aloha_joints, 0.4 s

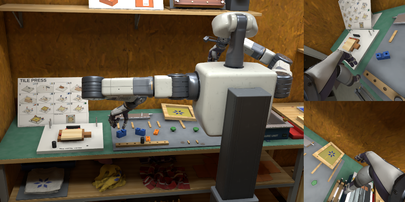R joints 91 33 -67 97 -119 94 -123, 611 -125 406, 0 0 -100, 100 0 0, 96, tips 15 -12 123, 21 106 124, 4 106 125, -13 107 122, -28 104 102. L joints 73 81 -100 127 36 -87 118, 411 435 132, 1 2 -100, -46 -89 -2, 34, tips 15 -22 124, 23 -71 125, 6 -71 125, -10 -40 66, -22 -39 60. Torso joints 822. Base. Camera -1133 538 869, 92 -16 -36, -16 -99 4
[1.272, 1.421, -1.741, 2.208, 0.633, -1.515, 2.061, 0.35, 0.015, -0.022, 0.124, 0.023, -0.071, 0.125, 0.006, -0.071, 0.125, -0.010, -0.040, 0.066, -0.022, -0.039, 0.060, 1.584, 0.584, -1.171, 1.698, -2.082, 1.648, -2.155, 1.00, 0.015, -0.012, 0.123, 0.021, 0.106, 0.124, 0.004, 0.106, 0.125, -0.013, 0.107, 0.122, -0.028, 0.104, 0.102, 0.822, 0.000, 0.000, 0.000]

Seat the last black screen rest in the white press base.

[1.189, 1.209, -1.770, 2.287, 0.515, -1.584, 2.137, 0.35, 0.015, -0.022, 0.124, 0.023, -0.071, 0.125, 0.006, -0.071, 0.125, -0.010, -0.040, 0.065, -0.021, -0.039, 0.060, 1.586, 0.583, -1.170, 1.697, -2.080, 1.649, -2.155, 1.00, 0.015, -0.012, 0.123, 0.021, 0.106, 0.124, 0.004, 0.106, 0.125, -0.013, 0.107, 0.122, -0.028, 0.104, 0.102, 0.821, 0.000, 0.000, 0.000]
